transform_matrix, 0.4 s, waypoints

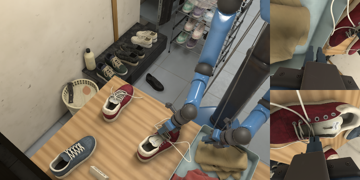R 597 -21 911, 41 -28 -87, 91 14 39, 2. L 437 151 910, 20 -49 -85, 48 -71 52, 12. Base. Camera 1045 342 2039, -35 -47 -81, -82 57 2
right matrix: -0.011 0.910 0.414 0.597 0.951 0.138 -0.277 -0.021 -0.309 0.390 -0.867 0.911; gripper: 0.002
left matrix: 0.855 0.478 0.198 0.437 0.509 -0.706 -0.493 0.151 -0.096 0.522 -0.847 0.910; gripper: 0.012
base: 0.000 0.000 0.000

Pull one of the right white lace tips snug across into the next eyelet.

right matrix: -0.012 0.911 0.413 0.595 0.951 0.138 -0.276 -0.026 -0.308 0.389 -0.868 0.915; gripper: 0.000
left matrix: 0.855 0.478 0.199 0.437 0.509 -0.706 -0.492 0.151 -0.095 0.522 -0.848 0.910
